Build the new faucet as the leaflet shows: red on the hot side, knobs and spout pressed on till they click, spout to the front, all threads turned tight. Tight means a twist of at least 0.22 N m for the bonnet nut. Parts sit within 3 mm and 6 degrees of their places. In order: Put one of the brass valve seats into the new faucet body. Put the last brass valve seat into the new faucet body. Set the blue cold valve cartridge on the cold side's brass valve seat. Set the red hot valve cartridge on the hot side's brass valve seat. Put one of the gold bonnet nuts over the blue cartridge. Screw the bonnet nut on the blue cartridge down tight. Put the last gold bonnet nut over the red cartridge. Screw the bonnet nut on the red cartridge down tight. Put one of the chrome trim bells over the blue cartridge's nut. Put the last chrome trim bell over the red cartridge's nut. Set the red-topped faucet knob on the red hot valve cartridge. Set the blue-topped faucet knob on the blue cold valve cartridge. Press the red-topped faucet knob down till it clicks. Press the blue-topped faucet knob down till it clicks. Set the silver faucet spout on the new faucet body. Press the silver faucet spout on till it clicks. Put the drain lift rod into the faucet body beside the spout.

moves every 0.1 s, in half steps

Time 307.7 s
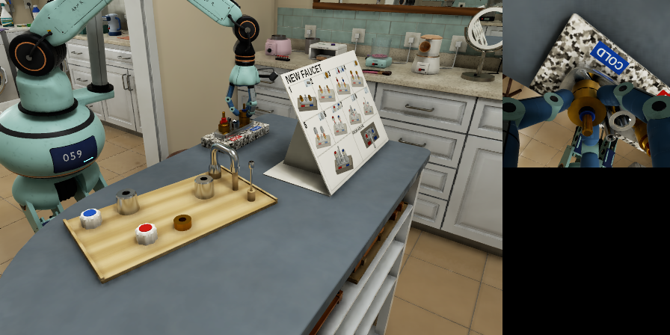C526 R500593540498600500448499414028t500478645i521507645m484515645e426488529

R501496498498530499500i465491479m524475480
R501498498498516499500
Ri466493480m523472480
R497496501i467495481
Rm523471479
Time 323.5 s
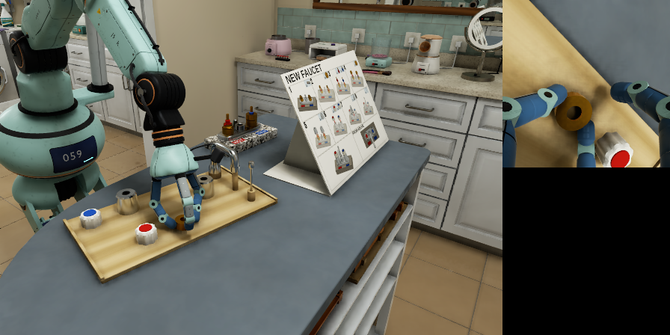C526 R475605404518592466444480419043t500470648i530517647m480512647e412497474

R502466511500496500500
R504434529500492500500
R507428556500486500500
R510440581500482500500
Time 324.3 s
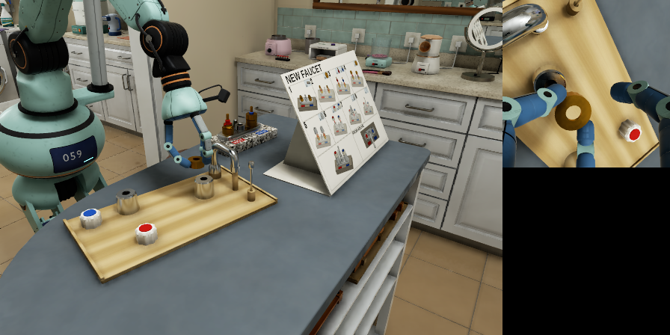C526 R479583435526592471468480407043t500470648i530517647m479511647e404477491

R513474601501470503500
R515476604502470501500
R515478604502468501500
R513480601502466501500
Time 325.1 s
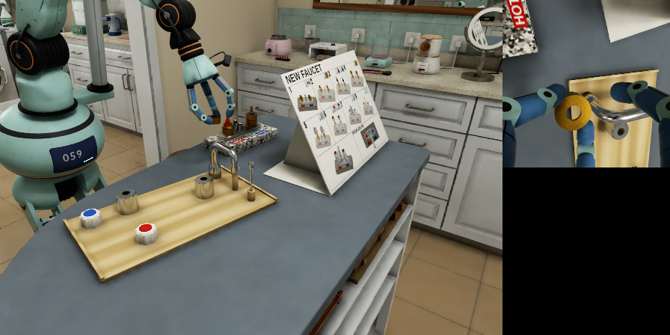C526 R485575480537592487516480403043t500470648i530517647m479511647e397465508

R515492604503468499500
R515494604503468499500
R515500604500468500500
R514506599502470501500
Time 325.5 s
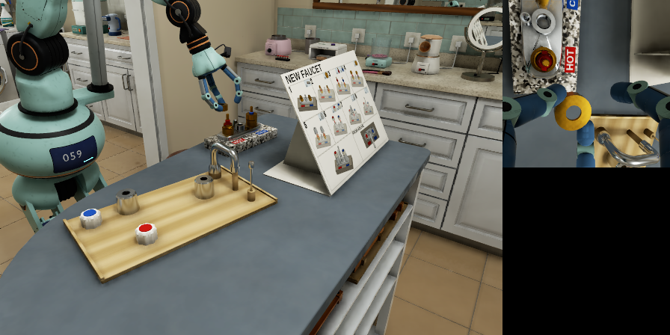C526 R489574504539592496538479410043t500470648i530517647m479511647e396464514

R512518581502476501500
R509526557502484501500
R505518527
R500508506
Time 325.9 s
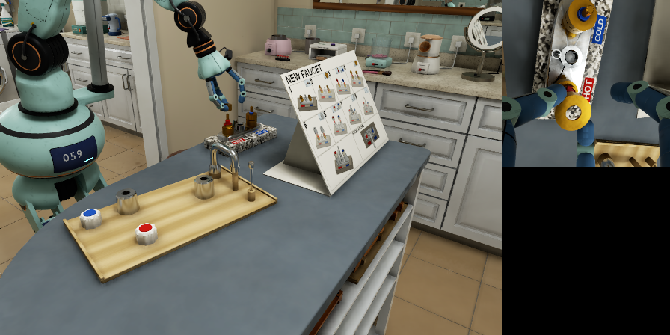C526 R490578514539592500547480414043t500470648i530517647m479511647e399465516

hold
R500500500
R500500500502498501500
R503500497510500502500
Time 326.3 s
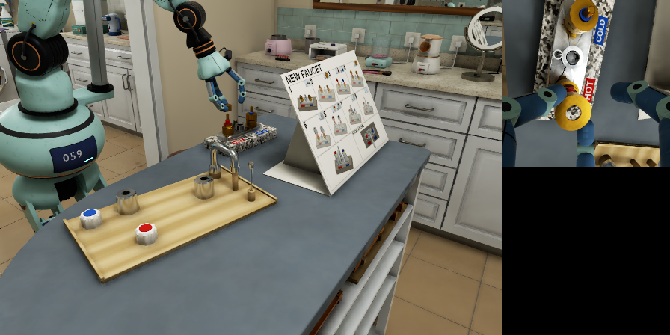C526 R490578514538592502548482414043t500470648i530517647m479511647e399465516

R505502493518500503500
R507504492522500504500
R507506492520500503500
R506520496513500500500
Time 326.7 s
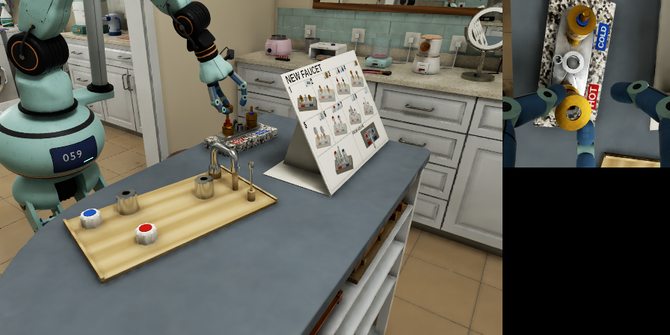C526 R492580513537592515548496412043t500470648i530517647m479511647e402467513

R503532499
R500538500
R498534499
R498526499
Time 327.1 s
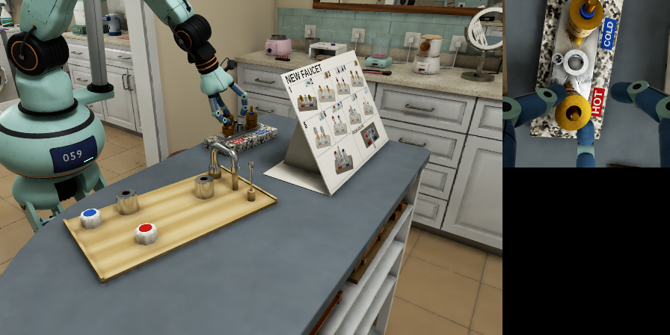C526 R492588513537592516548496412043t500470648i530517647m479511647e406470512

R500516500
R500510500
hold
R499504502
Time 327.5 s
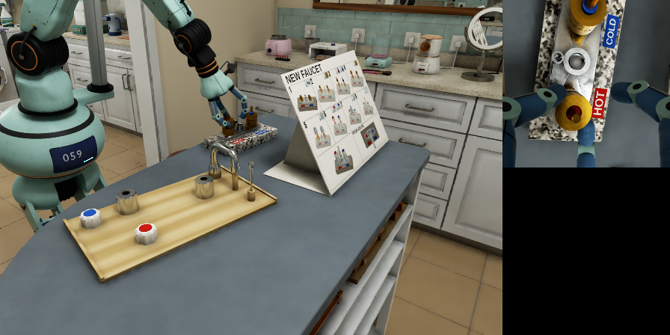C526 R492589513537592516548496412043t500470648i530517647m480511646e407471511

hold
hold
hold
Rt500503499m499501500
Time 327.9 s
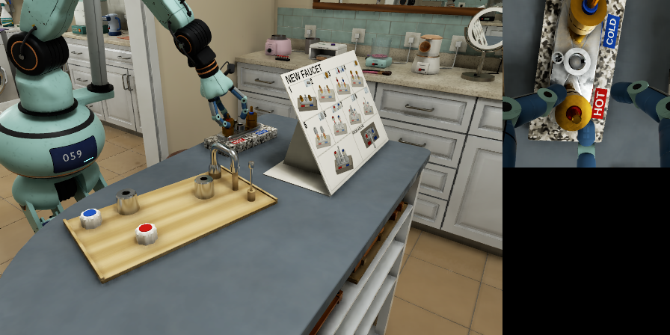C526 R492590513537592516548496412043t500470648i530517647m480512646e407471511

Rt500501500m499500500
Rt500499500i501501500
Rt500496500i503502500m498500500
Rt500494500i505503500m497501500
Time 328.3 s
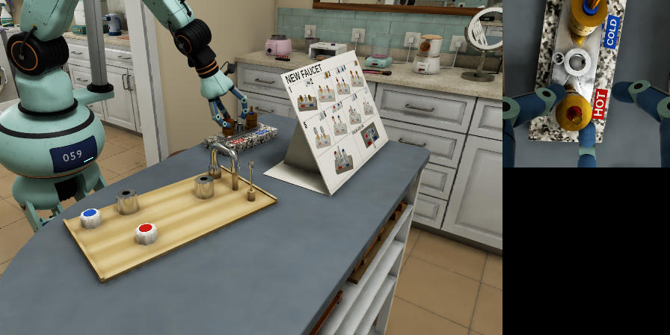C526 R492590513537592516548496412048t500468648i532518647m478514647e407471511

Ri501501500
Ri497498500
Rt500499499i495497500m495502500
Rt500501499
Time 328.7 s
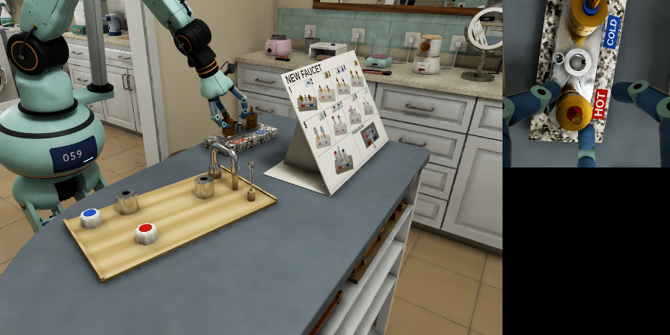C526 R492590513537592516548496412051t500464648i530517647m474515647e407471511

Rt500502499
Rt500502499
hold
Rt500501500
Rt500501500
hold
R498500499
hold
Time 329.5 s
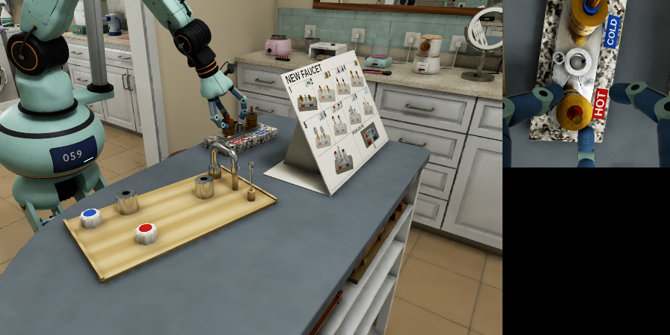C526 R491590513537592516548496412050t500467647i529517647m471516647e407471511

hold
hold
R499504504494500515500t500503499i496498499m504498499
R496506505489500528500t500507498i492495497m508495497
R497506503485500533500t500501500i499499500m501500500
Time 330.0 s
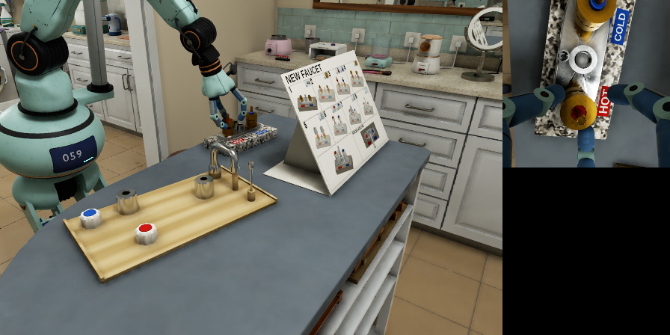C526 R491590513527595512548498412043t500470646i525515646m475514646e409473513

R497506503485500533500i502501501
R497506503485500533500
R497506503484492530500
R499504502489454519500
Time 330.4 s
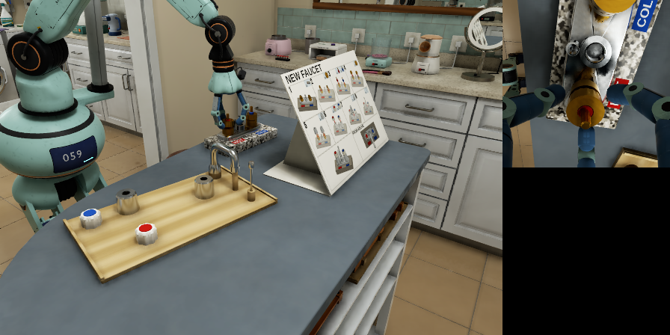C526 R489592514503600502550500414046t500469646i527515647m473516647e417479516

R500500500496412505500
R500500500500394500500
R500500500502392501500
R500500500502390501500
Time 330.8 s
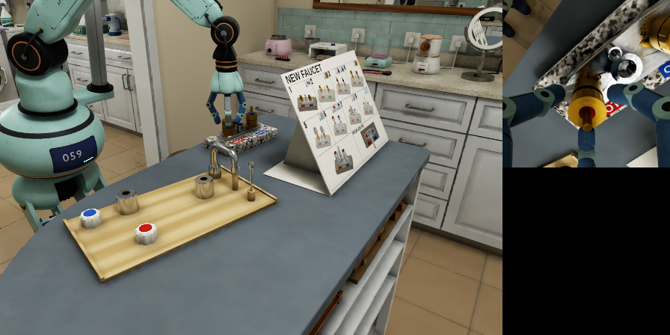C526 R489592514500600500595500470046t500469646i527516647m473516647e418480516

R500500500500392500500
R500500500500390500500
R500500500502390501500
R500500500502392501500
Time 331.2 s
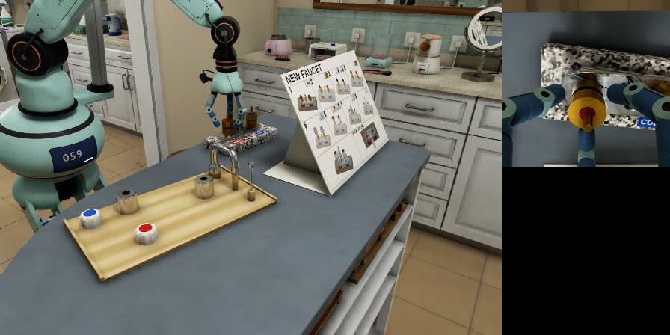C526 R489592514500600500586500551046t500469646i527516647m473516647e418480516

R500500500500392500500
R499500502500390500500
R500500500500390500500
R500500500502390501500
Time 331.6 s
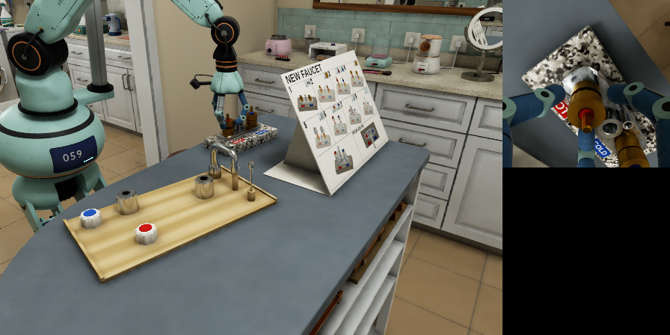C526 R489592514500600500521500598046t500469646i527516647m473516647e418480516

R500500500502390501500
R500500500501392498500
R500500500501392498500
R500498500500390500500
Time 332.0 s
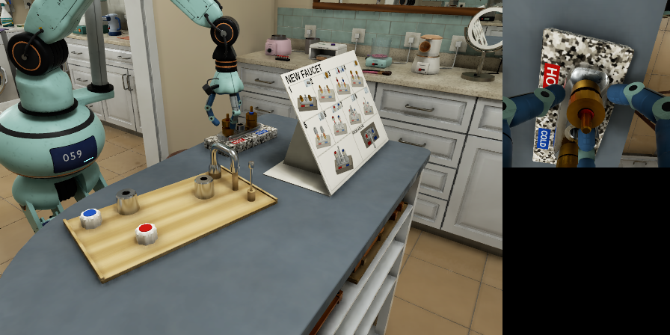C526 R489592514500600500441500581046t500469646i527516647m473516647e418479516

R500500500500398500500
R500500500500436500500
R500500500500478500500
hold
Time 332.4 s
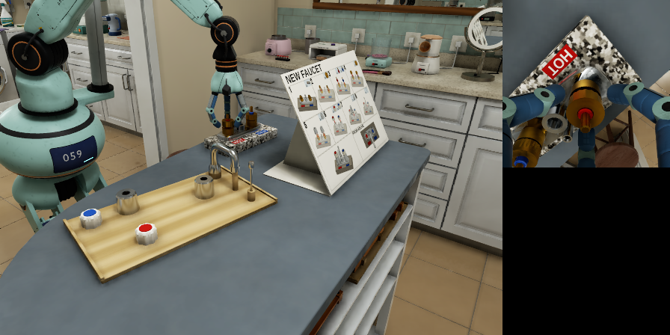C526 R489592514500600500410500543046t500469646i527516647m473516647e418479516

hold
Rt500506500i495497500m505497500
Rt500510500m508495500
Rt500505500i495497500m504497500
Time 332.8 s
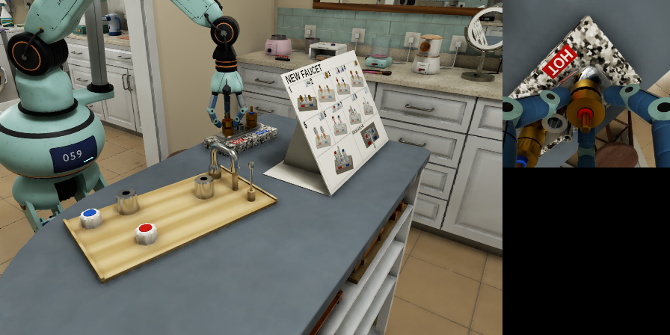C526 R489592514500600500410500543035t500475647i523513647m478513647e418479516

Rt500505500i495497500m504497500
Rt500502499i498499499m502499499
Rt500505498i495497497m506496497
R500500500500508500500
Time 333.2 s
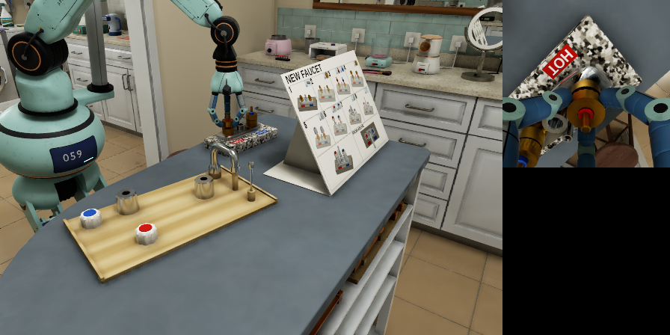C526 R489592514500600500410500544031t500477646i520512646m479512646e418479516

R500500500500544500500t500505498i495497498m507496497
R500500500500584500500t500506498i494497498m507495497
R500498500500602500500
R498498499500606500500t500507498i493497498m507494497
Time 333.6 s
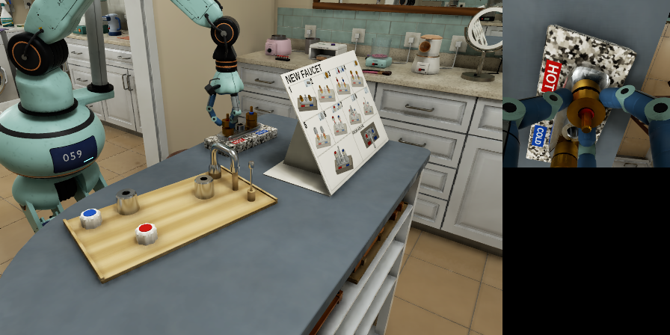C526 R489592514500600500452500588031t500477646i520511646m480512646e418479516

R498500499500606500500t500508497i492496497m509493496
R500500500499608502500i491496496m510493495
R500498500499606502500
R500498500498606499500m510492495
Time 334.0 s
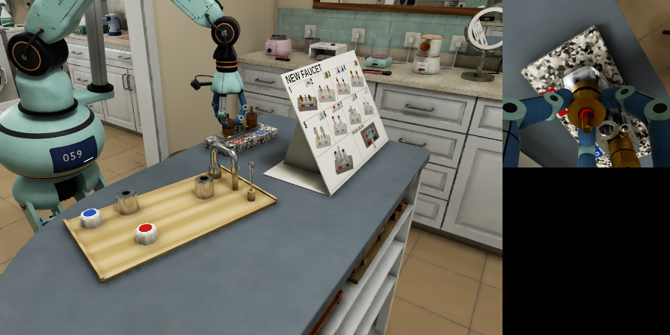C526 R489592514500600500531500595030t500478646i520511646m480512646e418480516

R500498500498606499500t500508497
R500498500500606500500
R500498500500604500500
R498498499500604500500
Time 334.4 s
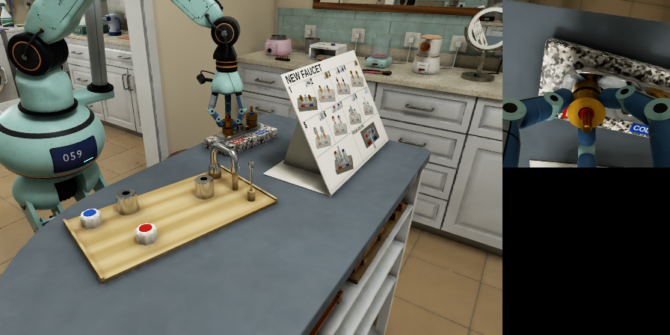C526 R489592514500600500590500544030t500477646i520511646m480512646e418480516

R498498499498606499500
R501498498498606499500
R500498500500606500500
R498498499500606500500
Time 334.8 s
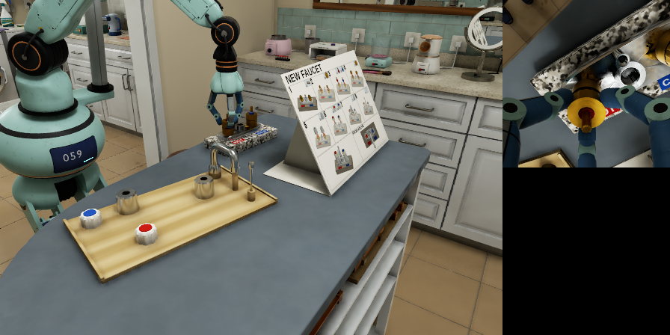C526 R489592514500600500594500465030t500478646i520511646m481512646e418480516

R498498499500606500500
R500498500498604499500
R500498500498606499500
R498498499500608500500
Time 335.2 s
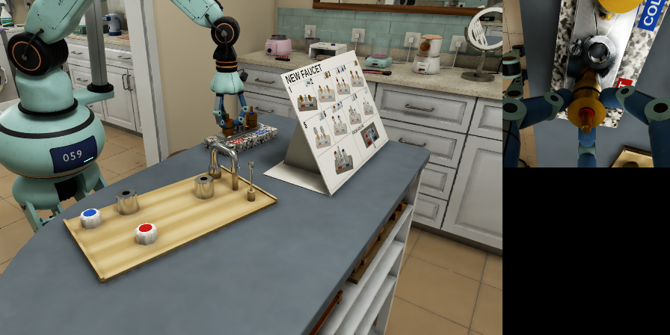C526 R489592514500600500541500409030t500478646i520511646m481512646e418480516

R499498497500606500500
R499498497498606499500
R500498500498606499500m508492496
R500498500500606500500
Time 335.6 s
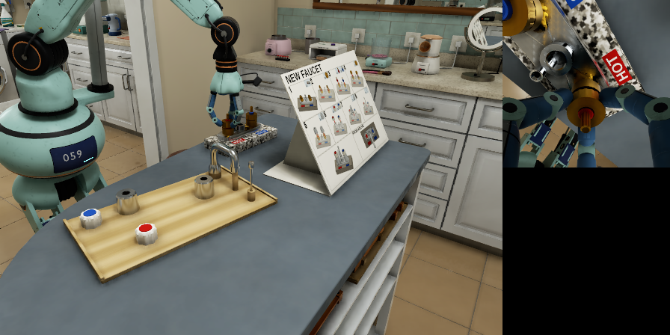C526 R489592514500600500462500407030t500477646i520511646m480512646e418480516

R498498499500604500500
R498498499500606500500
R500498500497604501500
R500498500497598501500
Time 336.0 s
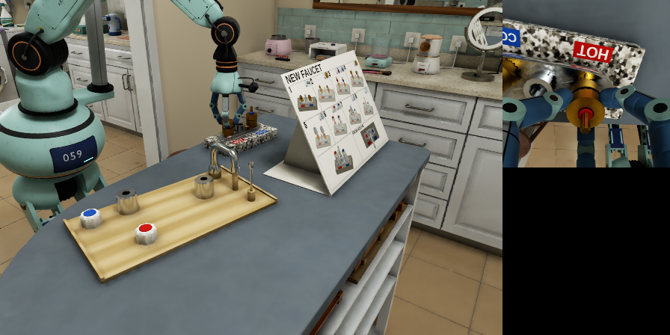C526 R489592514500600500408500461030t500477646i520511646m480511646e418480516

R498498499500560500500
R498498499500522500500
Rt500508497i493498498m508494497
R500498500500500500500t500509496m509494496
Rt500506498i496499499m506496498
R500500500t500502499i498499499m502498499
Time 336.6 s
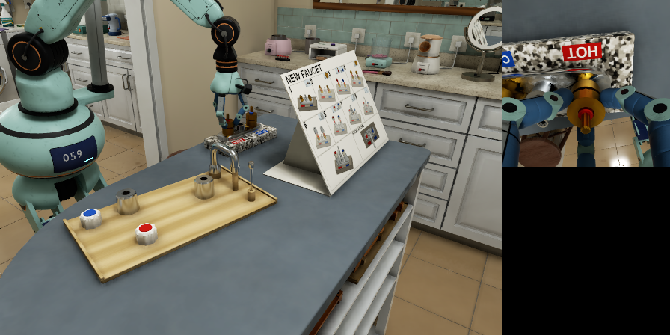C526 R489592514500600500402500479030t500477646i520512646m480511646e418480516

R500502500500492500500t500499500i501500500m499500500
R500502500500454500500t500497500i503501500m497501500
R500500500500412500500t500495500i504502500m496502500
R500500500500394500500t500492500i507504500m494504500
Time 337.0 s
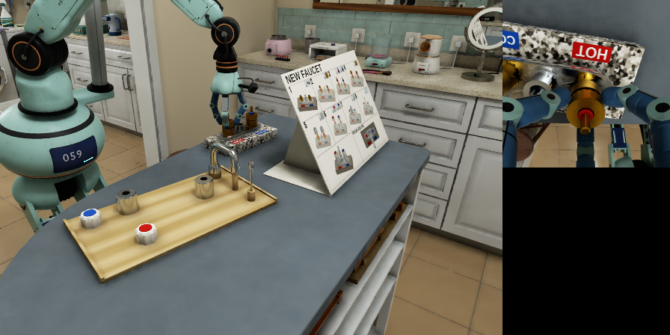C526 R489592514500600500415500447036t500474647i522513646m477512647e418480516

R500500500502392501500t500494500i505503500
R500500500502390501500t500497500m497502500
R500500500500388500500
R500500500500390500500
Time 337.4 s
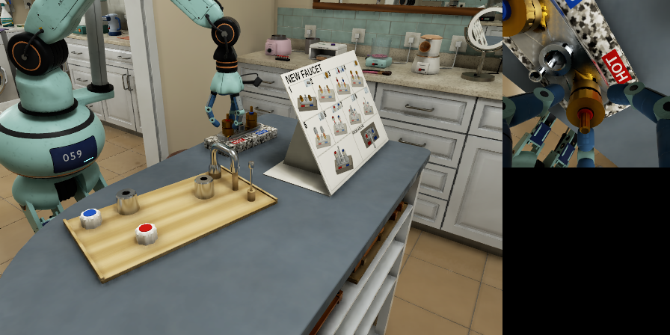C526 R489592514500600500482500402047t500468647i527516646m472515647e418480516

R500500500502390501500
R501500498502390501500
R501500498502390501500
R500500500502390501500
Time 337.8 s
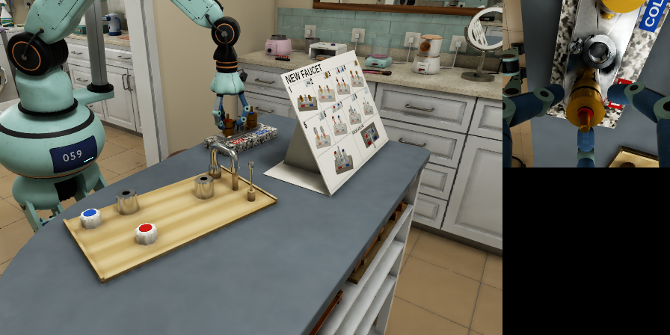C526 R489592513500600500561500421048t500468647i527516646m472515647e418480516

R499500502500390500500
R500500500500390500500
R500500500502390501500
R500500500502392501500
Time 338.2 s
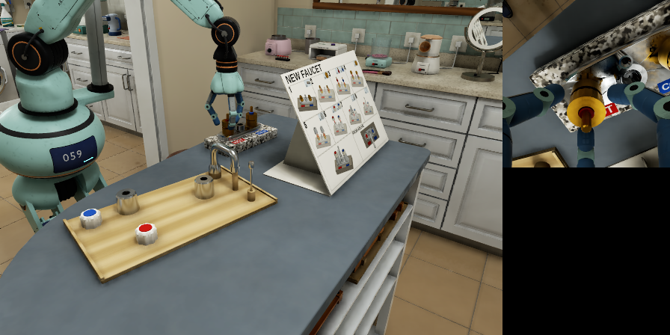C526 R489592514500600500600500493048t500468647i527516646m472515647e418480516

R500500500500392500500
R500500500500390500500
R500500500502390501500
R500500500502390501500
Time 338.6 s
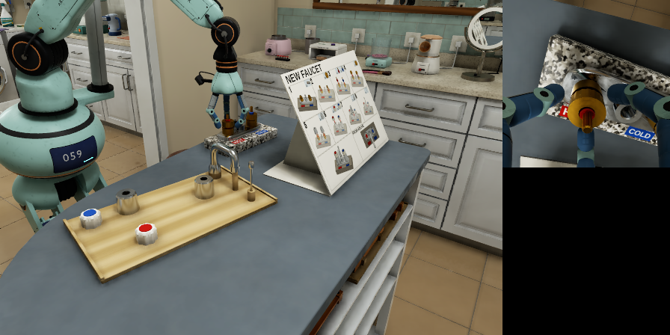C526 R489592514500600500572500569048t500468647i527516646m472515647e418480516

R500500500500392500500
R500500500500392500500
R500500500502390501500
R500500500502390501500
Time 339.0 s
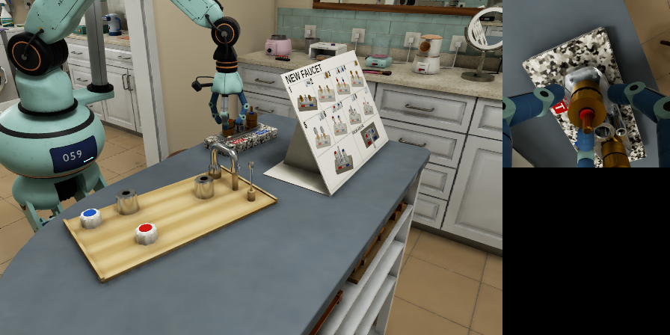C526 R489592514500600500498500600048t500468647i527516646m472515647e418480516

R500500500500390500500
R500500500501390498500
R500500500501390498500
R500500500500392500500
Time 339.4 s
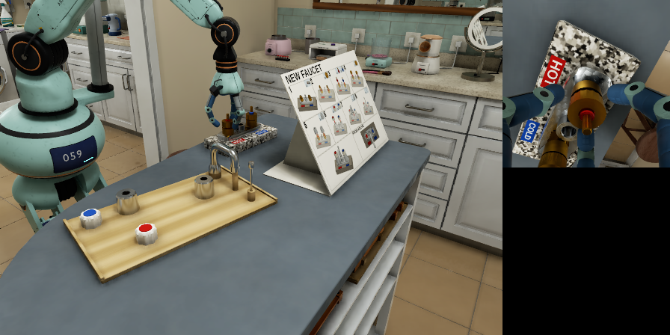C526 R489592514500600500425500566048t500468647i527516646m472515647e418480516

R500500500500396500500
R500500500500436500500
hold
hold
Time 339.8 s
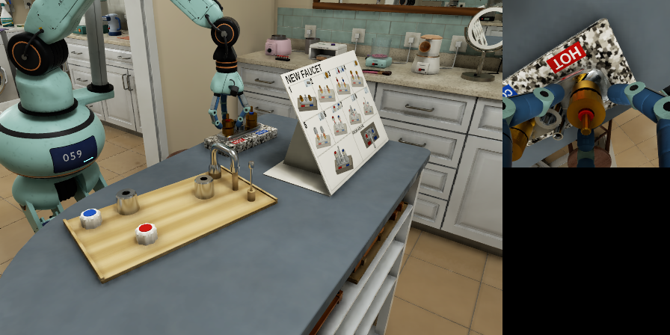C526 R489592514500600500402500522048t500468647i527516646m472515647e418480516

R500500500500500500500
hold
Rt500506500i496498501m506497500
Rt500502500i499500500m502499500
Rt500505499i494497499m507497498
Rt500505500i495497500m505498500
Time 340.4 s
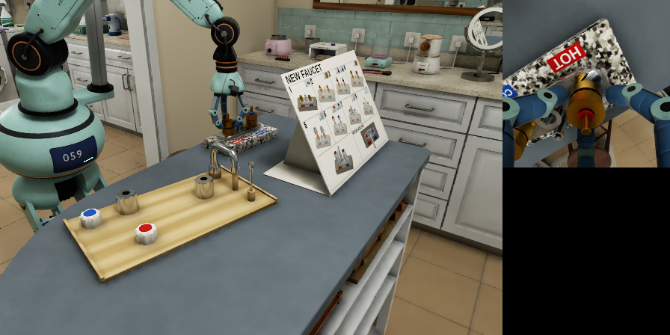C526 R489592514500600500402500522041t500472646i525515646m476514646e418480516

Ri496498500m504498500
Rt500504501i497498501m499501501
Rt500501500i499499500m501499500
Rt500504498i495497498m506496498
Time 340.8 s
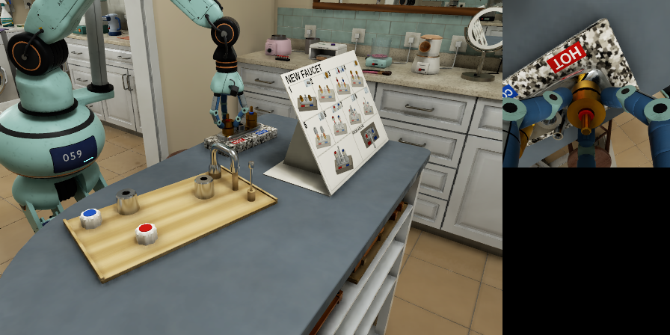C526 R489592514500600500402500522033t500476647i521512647m478513647e418480516

R500500500500508500500t500503498m506496498
R500500500500546500500t500504498m506497497
R500500500500588500500t500504498i494497497m506496497
R500500500500606500500t500505498i493497497m507495497
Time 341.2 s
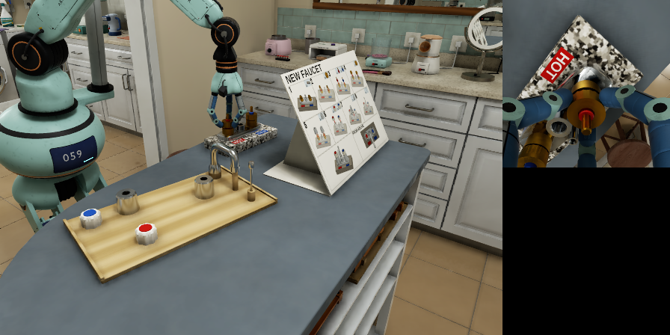C526 R489593514500600500422500562031t500477646i520511646m480513646e418480516

R500498500500610500500t500506498i492497497m508494497
R500498500500610500500t500507497i491496496m509493496
R500498500500610500500i490496496
R500498500497610501500
